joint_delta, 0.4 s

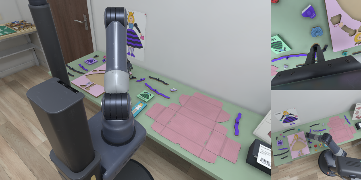R joints -40 47 86 -22 36 60, 492 298 96, 31 -2 -95, 7 100 0, 10. Torso joints 493. Base. Camera -304 -357 763, 64 46 -61, 60 -80 2

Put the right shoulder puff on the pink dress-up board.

R444600300538596460490
